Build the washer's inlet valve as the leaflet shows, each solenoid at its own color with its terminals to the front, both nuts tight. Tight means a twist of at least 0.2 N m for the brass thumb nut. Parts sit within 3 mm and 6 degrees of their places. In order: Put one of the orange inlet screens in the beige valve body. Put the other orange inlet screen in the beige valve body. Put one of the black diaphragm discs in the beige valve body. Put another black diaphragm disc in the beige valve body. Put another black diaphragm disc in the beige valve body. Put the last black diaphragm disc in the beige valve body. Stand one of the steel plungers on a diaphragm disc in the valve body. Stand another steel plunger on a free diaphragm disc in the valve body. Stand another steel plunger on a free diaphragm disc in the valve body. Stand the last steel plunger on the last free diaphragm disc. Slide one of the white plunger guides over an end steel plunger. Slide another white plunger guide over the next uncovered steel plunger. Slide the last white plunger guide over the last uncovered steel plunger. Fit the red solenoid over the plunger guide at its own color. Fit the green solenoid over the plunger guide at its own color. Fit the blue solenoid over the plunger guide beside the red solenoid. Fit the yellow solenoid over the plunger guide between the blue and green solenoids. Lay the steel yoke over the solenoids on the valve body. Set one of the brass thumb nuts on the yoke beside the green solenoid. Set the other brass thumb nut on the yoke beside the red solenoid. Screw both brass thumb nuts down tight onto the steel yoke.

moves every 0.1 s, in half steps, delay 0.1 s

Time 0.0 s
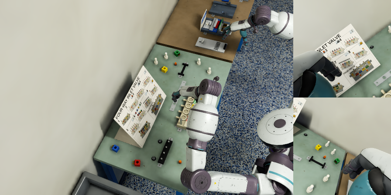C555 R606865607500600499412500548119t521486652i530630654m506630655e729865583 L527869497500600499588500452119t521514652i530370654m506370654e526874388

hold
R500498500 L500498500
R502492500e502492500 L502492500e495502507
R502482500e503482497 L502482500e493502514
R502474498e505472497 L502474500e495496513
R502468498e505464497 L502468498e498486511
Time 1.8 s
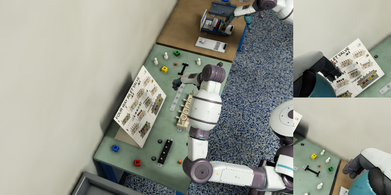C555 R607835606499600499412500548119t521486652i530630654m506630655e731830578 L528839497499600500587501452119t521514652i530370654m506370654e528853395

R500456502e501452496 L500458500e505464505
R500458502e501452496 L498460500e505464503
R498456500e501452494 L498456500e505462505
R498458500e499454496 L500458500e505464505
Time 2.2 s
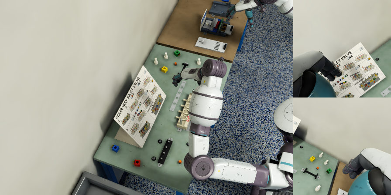C555 R607826607499600499412500548119t521486652i530630654m506630655e732820577 L527830497499600500588501452119t521514652i530370654m506370654e530846396

R500458500e501456496 L500458500e505464505
R500460500e501456496 L500460500e505464505
R500458500e501456496 L500460500e505464505
R500456500e499454496 L500456500e505464505
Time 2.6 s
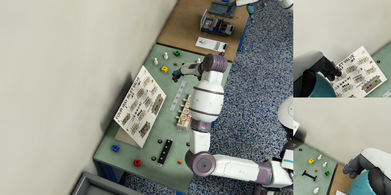C555 R607817607499600499412500548119t521486652i530630654m506630655e732811576 L527821497499600500587501452119t521514652i530370654m506370654e531838397

R500456500e499454496 L498456500e505462505
R500454500e499454496 L500454500e505460505
R500456500e501454496 L500458500e506460501
R500456500e501454496 L500456500e506458501
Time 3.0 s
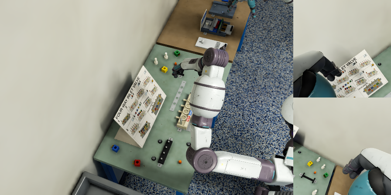C555 R607808607499600499412500548119t521486652i530630654m506630655e732801575 L527812497499600500588501452119t521514652i530370654m506370654e532830398

R500456500e501454496 L500456500e506458501
R500456500e501454496 L502454500e507458503
R502454500e501454496 L500456500e507460503
R502456500e501454496 L500456500e507460503
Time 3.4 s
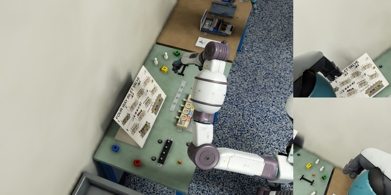C555 R607798607499600499412500548119t521486652i530630654m506630655e732792574 L528802497499600500587501452119t521514652i530370654m506370654e533821398

R500458500e503454495 L500458500e506460501
R500456500e503452495 L502456500e506460501
R500456500e503452495 L502456500e506460501
R500456498e503452495 L500456500e507460503
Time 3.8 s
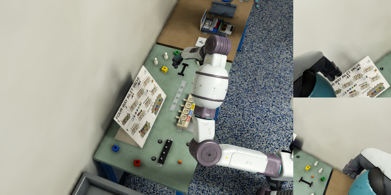C555 R607789607499600499412500548119t521486652i530630654m506630655e732782573 L528793497499600500588501452119t521514652i530370654m506370654e534813398

R500458498e503450495 L500456500e509460502
R500456500e505448493 L500458500e509460502
R500460500e505450495 L498462500e508464500
R498468500e505452497 L498470498e508468498
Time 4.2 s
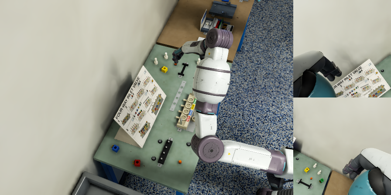C555 R607780607499600499412500548119t521486652i530630654m506630655e733771572 L528784497499600500587501452119t521514652i530370654m506370654e536805399

R497476503e505458497 L496478501e509472496
R497486503e502470498 L496486501500500498500e506484499
R497498503500500498500e498488502 L495498503
R497502503 L497502503
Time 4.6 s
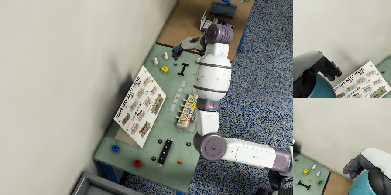C555 R606776607500600499412500548119t521486652i530630654m506630655e733765572 L527780497500600500587500452119t521514652i530370654m506370654e537802398

L498500502
hold
hold
hold
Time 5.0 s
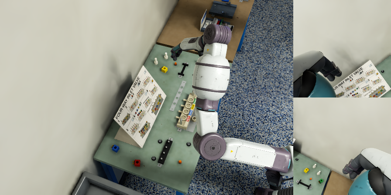C555 R606777607500600499412501548119t521486652i530630654m506630655e732765572 L526781498500600500587500452119t521514652i530370654m506370654e537802398

B502500501
B512500507
B528501516
B542502523
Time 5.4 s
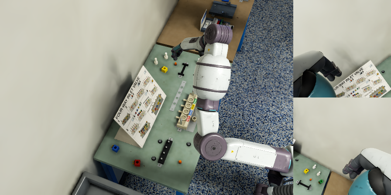C555 R603776607499600499412500547119t521486652i530630654m506630655e725765575 L525780496499600500588501453119t521514652i530370654m506370654e534801398

B547502526
B543501524
B530501516
hold
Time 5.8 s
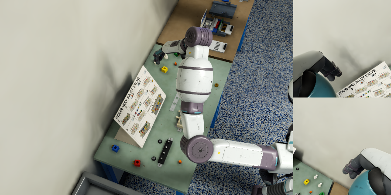C555 R569778610501600499409502540119t521486652i530630654m506630655e700765585 L499783494501600499591499459119t521514652i530370654m506370654e520802395

hold
hold
hold
hold
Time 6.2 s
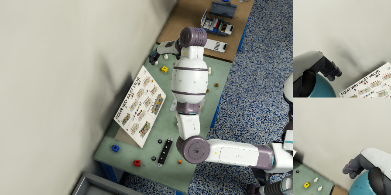C555 R574775608499600499408500540119t521486652i530630654m506630655e701764585 L504779492499600500591501459119t521514652i530370654m506370654e521801395

hold
hold
hold
hold
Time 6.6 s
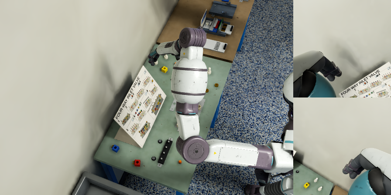C555 R569778609501600499408501540119t521486652i530630654m506630654e700765585 L499782493500600499591499459119t521514652i530370654m506370654e520802395

hold
hold
Li499500500m500503500
Li497500500m500524497
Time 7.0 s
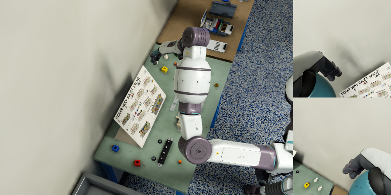C555 R572776608500600499408500540119t521486652i530630654m506630654e700765585 L503780493499600500591501459119t521514652i530370654m506370654e521802395

Li494500500m501558479
Li493500499m502567450
Lm502546446
Lm502517463
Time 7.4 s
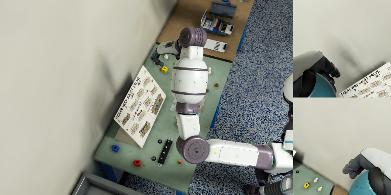C555 R571776609500600499408501540119t521486652i530630654m506630654e700765585 L501781493500600500591500459088t521514652i523373654m507438618e521801395

hold
Lm500501495
Lm500500498
Ri499500500m500497500
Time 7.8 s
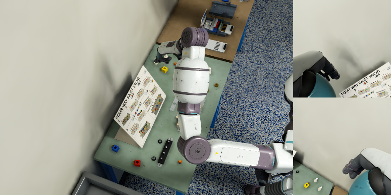C555 R571777609500600499408501540119t521486652i530630654m506630654e700765585 L501781493500600500591500459083t522514652i522374654m508446594e521802395

Ri497500500m500476497
Ri494500500m501443479
Ri493500499m502433451
Rm502454446
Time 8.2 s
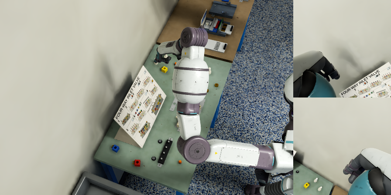C555 R571776609500600499408500540101t521486652i525629653m506586642e700765585 L502780493500600500591500459083t522514652i522374654m509446593e521801395

Rm502482462
hold
hold
hold
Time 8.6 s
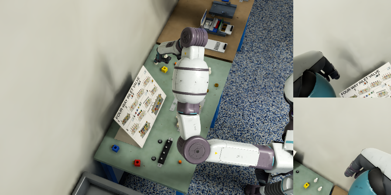C555 R571777609500600499408501540083t521486652i522626654m509554594e700765585 L501781493500600500591500459083t522514652i522374654m509446593e521801395

R502500502m500500499
R506504507500502500500
R510514516500506498500
R517522529500508498500
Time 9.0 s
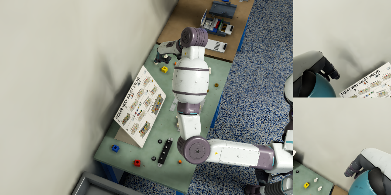C555 R572777610500600499409501541083t521486652i522626654m509554593e701765585 L501781493500600500591500459083t522514652i522374654m509446593e521801395

R525530539500510498500e516526515
R532538548500514498500e521534520
R537550555497518497500e523540521
R543558560497520497500e526544523
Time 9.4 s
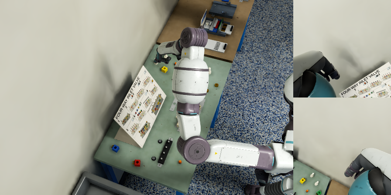C555 R577784618502600498413502549083t521486652i522626654m509554593e705772589 L501781493500600500591500459083t522514652i522374654m509446593e521801395

R546570565499522494500e528554524
R549576569499524494500e531560526
R551588568499524494500e529566526
R551596568499526494500e531572526
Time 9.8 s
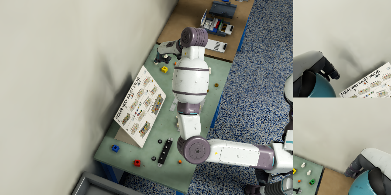C555 R587799631504600495422506562083t521486652i522626654m509554593e711785594 L501781493500600500591500459083t522514652i522374654m509446593e521801395

R550604566499528494500e527578527
R547608561499528494500e525584527
R544616556499526494500e520590526
R538622549501526494500e516594523
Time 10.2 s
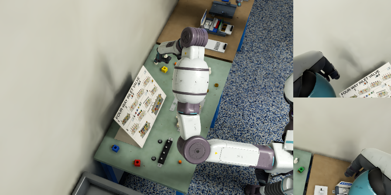C555 R598820645506600493436510576083t521486652i522626654m509554593e717803600 L502780493500600500591500459083t522514652i522374654m509446593e521801395

R530624540501526494500e511594520
R524622532501526494500e504600519
R516620523503524495500e500600516
R507620515503524497500
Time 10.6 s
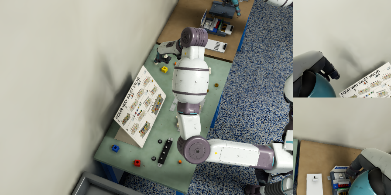C555 R604846653508599491452512587083t521486652i522626654m509554593e718824604 L501780493500600500591500459083t522514652i522374654m509446593e521801395

R499616506503522497500
R492610500503520497500e487588505
R486604491504518499500e481586504
R476594485506516501500e478592501
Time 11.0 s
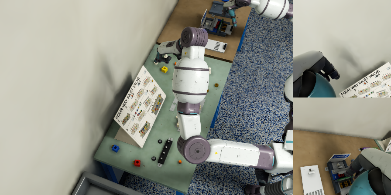C555 R603869654508599492466511593083t521486652i522626654m509554593e716844605 L502780493500600500591500459083t522514652i522374654m509446593e521801395

R475588479506514501500e475584500
R468570479507514503500e473574498
R469568474505512503500e472572496
R467556473505510505500e474566494
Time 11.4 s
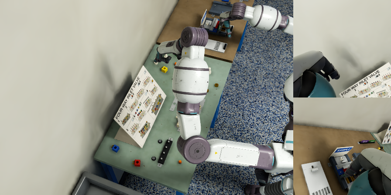C555 R598887650506600495476507597083t521486652i522626654m509554593e710860605 L501781493500600500591500459083t522514652i522374654m509446593e520802395

R467548473505508505500e473560492
R469542474505508505500e473554492
R472534476505506503500e476544493
R477526479503504503500e478536495
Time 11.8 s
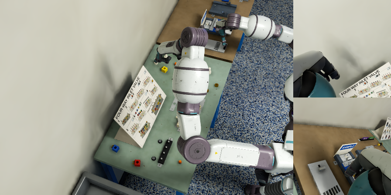C555 R591896645502600498482502598083t521486652i522626654m509554593e705872603 L501780493500600500591500459083t522514652i522374654m509446593e521801395

R480520484503504503500
R487514489
R492508492500502502500
hold
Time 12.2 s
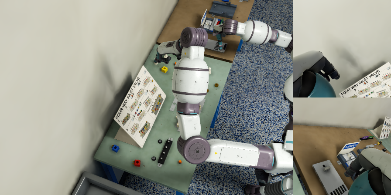C555 R587900642500600500484500599083t521486652i522626654m509554593e702876603 L501781493500600500591500459083t522514652i522374654m509446593e521801395

hold
hold
R494502499t500502501i499497501 L501514494t500498501i500503501e501496479
R485504497t500506501i500493500 L501532487500502500500t500494501i500507500e502498454
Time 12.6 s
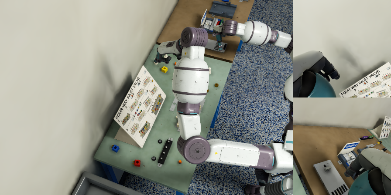C555 R587900641500600500484500599083t521486652i522625654m509554593e702876603 L502781493500600500591500459083t522514652i522375654m509446593e521801394

R478506495t500509501i500491500 L501554477500504500500t500491501i500509500e503502432
R473508492t500511501i500490500 L503574470500508500500t500489501i500510499e503514415
R465510492502500500500t500511501i500491500 L504590464502514500500t500489501i500509500e499538414
R459514491i500490500 L506598462502518500500i500510500e495564417
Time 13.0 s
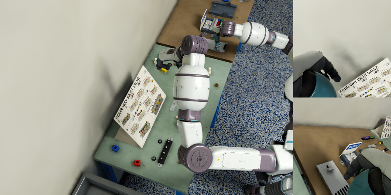C555 R582902640500600500484500599066t522498655i522613655m509554593e696880602 L502793488499600499589501455066t522502655i522387654m509446593e521804378

R453518490t500504498i500490495 L504606462502522498500t499496499i499510496e495578425
R449514491t500506499i501490489 L504600462502524500500t499494499i500511490
R446520490502502500500t500508500i502490485 L504606462500522498500t500491499i502510485
R443520486t500508498i503491485 L505604460500522500500t501492498i503509485
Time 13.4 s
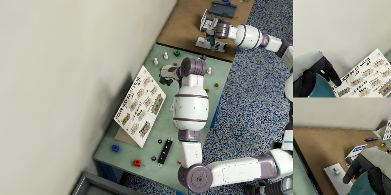C555 R573905639500600500484500599050t522506653i522598647m509554593e685886601 L503815480499600500581501442050t521494653i522402647m509446593e521820363

R444518488t501510492i502491491 L508602461500524500500t501491493i502508491
R444520488t502512484i502491496 L505602460502524498500t502490485i502509496e523564423
R444520488t502511482i501494499 L505602460502522498500t502489482
R444520488502502500500t501509488i500495500 L505602460500522500500t501491487i501505500
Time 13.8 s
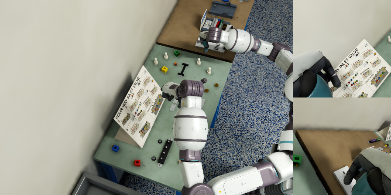C555 R561909636500600500485500599030t524520642i525587635m509554593e672891599 L504836472499600500571501429031t523480643i525413635m509446593e525834347

R446518488t500509495i500495501 L506604462500522500500t500491494i500505500
R444520488t500509499 L504604462500522500500t500491498
R444520488502500502500i500498500 L504604462502524500500t500493500e542544431
R446522488t500503500 L506602462502524500500t500497500e544536432
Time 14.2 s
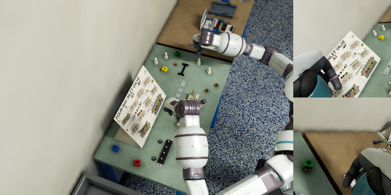C555 R549913634501600501486499599016t524531634i526581636m509554593e661895596 L505857464498600500558501419016t524469633i526419635m509446593e533845333

R446522488t500502500 L505602460500522498500t500498500e543534439
R446522488500502502500t500502500 L505602460500522498500t500498500e544532443
R446524490t500500499i500498499 L506604462500524500500t500500499i500502499m500500499e545528445
R448528489502502500500t501502498i501496498m500500497 L506604462502524500500t501498499i501504499m500500497
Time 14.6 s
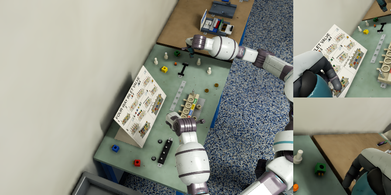C555 R538918631500600501487499599013t524535634i526581635m509554593e650897592 L507879456499600501544501410013t524466633i526419635m509446593e542852321

R448528489t500499500i500499500m499500500 L506602462502522500500t501500500i500500501m500501500
R450530489t500502500i500499500m500500499 L506604462500522500500t500498500i500501500m500501500
R453532490t500500501i500502501m500500502 L506604464500522500500t500499500i500498500m500500502
R457532491502500502500e468504485 L505604466500522500500i500498500
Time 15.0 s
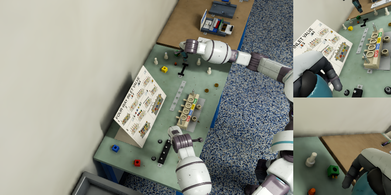C555 R529923629501600502488498599011t524535633i526579635m508554592e643899589 L508898449499600502530502405011t525465633i526421635m509446592e548855315

R466534494 L503604467500522500500
R474532494 L503604469500520500500
R483528496 L505594476500514500500e514514491
R489524496 L504580483500508498500e509512494
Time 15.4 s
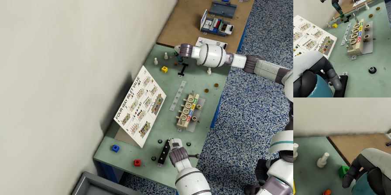C555 R520931628500600503488497599012t524535633i526580635m508554593e636900585 L508922442499600502514502401011t524464633i526419635m509446593e554860310

R494520499 L502560489500504500500e504510499
R498518500 L501544494
R498508502 L500520498
hold
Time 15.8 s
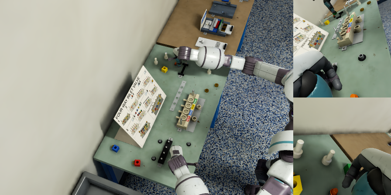C555 R519935628500600503488497599012t524535633i526580635m508554593e635901584 L509933440499600502511502401011t524464633i526419635m509446593e554862310

hold
hold
R500500502 L505504503
R497502505 L507508505
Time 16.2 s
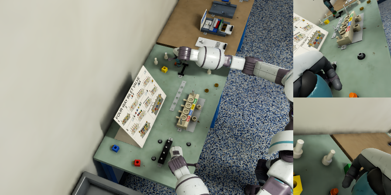C555 R519935628500600503488497599012t524535633i526580635m508554593e635901584 L509934440499600502511502401011t524464633i526419635m509446593e554862310

R494504508 L512514508
R492508510 L514516509
R492514512 L514520509502500498500
R492518512 L510520506
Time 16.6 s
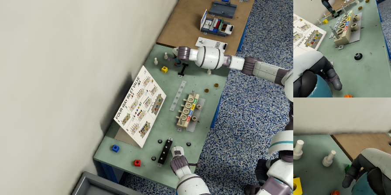C555 R518937630500600503488497599012t524535633i526580635m508554593e634901584 L512937442500600503511503401011t524464633i526419635m509446593e554864310

R492518508 L505518503
R493518506 L502514502t500499500i500502500
R497516503 L500508500t500496500i500505500
R500514502t500502500i500499500 L500504500
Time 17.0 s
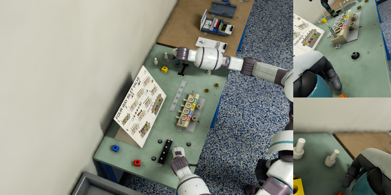C555 R517940631500600503488497599012t524535633i526580635m508554593e633902583 L512940442501600503511503401009t524463633i526421635m509446593e554865311

R502510500t500505500i500495500 Li501505500
L500500500t500498500i501505500
R500502500i501495500 Li501505500
Rt500502500i501495500 Lt499497500i500505500
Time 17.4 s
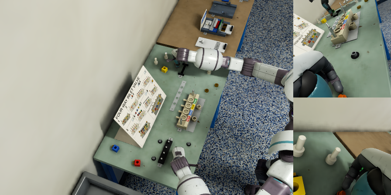C555 R517942631500600503488497599005t524540633i527575635m508554593e633902582 L512940442500600503511503401002t524459633i527428635m509446593e554865311

Rt500502500i501495500 Lt499497500i500505500
Rt500503500i500495500 Lt500496500i500505500
Rt500504500i500495500 Lt501500500i500501499m500500499
Rt500500499i500500499 Lt501498499i501502498m500500497
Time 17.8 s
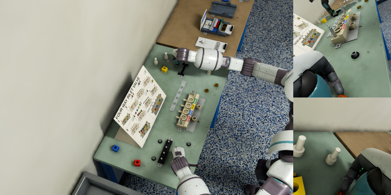C555 R517942631500600503488497599000t524542634i527570636m508554593e633902582 L512940442500600503511503401000t524458634i527431636m509446593e554865311

Rt500502498i500498498m500500498 Lt501496498i501503497m500501496
Rt501504497i501497497m500499496 Lm500500496
Ri501496498 Lt501495498i501505498m500500496
Rt501505498i501495498m500500496 Lt500497499i500503499m500500496
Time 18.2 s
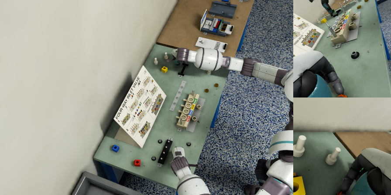C555 R517942631500600503488497599000t524543632i528570634m508553590e633902582 L512940442500600503511503401000t524457633i528431635m509446588e554865311

Rm500500496 L500498500t500498499m500500496
Rm500500496 L501486504m500500496
Rm500500496 L505472511500502500500m500499498
Rm500500496 L514466534500506500500
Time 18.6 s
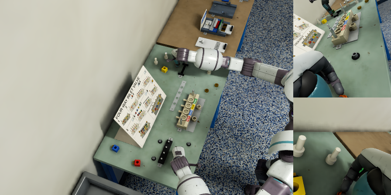C555 R517942631500600503488497599000t525543633i528569635m509554585e633902582 L513937443500600503511503401000t524458633i527431635m509446583e554865311

L524468558498512500500
R500502500m500500496 L532474585498518500500
L535478601500522500500e445528574
L539484608500524500500e442528585
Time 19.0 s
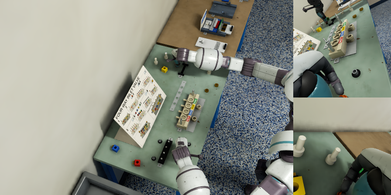C555 R517942631500600503488497599000t525543633i528569635m509554580e633902582 L519932458500600502499502400000t524458633i527431635m509445583e545870322

Rm500502499 L541484608500524502500
L543486607500524500500
L541486608500524500500
L541488608500524500500
